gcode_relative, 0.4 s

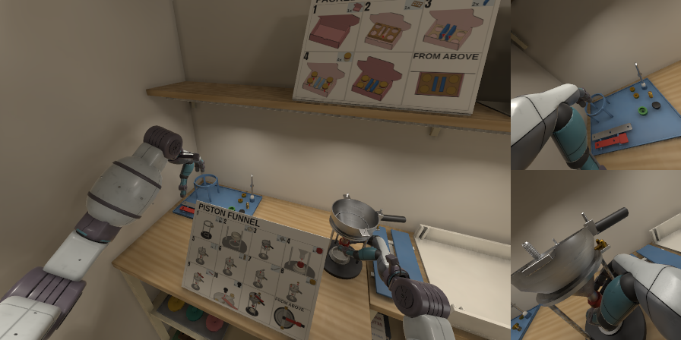R 642 -263 99, 55 69 -47, 78 -63 0, 39, tips 21 28 153, 30 87 155, 5 88 154. L 779 333 228, 0 6 -100, -100 3 1, 119, tips 22 30 142, 30 -146 143, 5 -146 144. Base. Camera 138 12 696, 85 9 -52, 10 -99 0

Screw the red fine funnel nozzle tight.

T1 G91 G1 X0.0 Y0.0 Z0.0 A0.1 B-0.2 C-0.2 S39.2
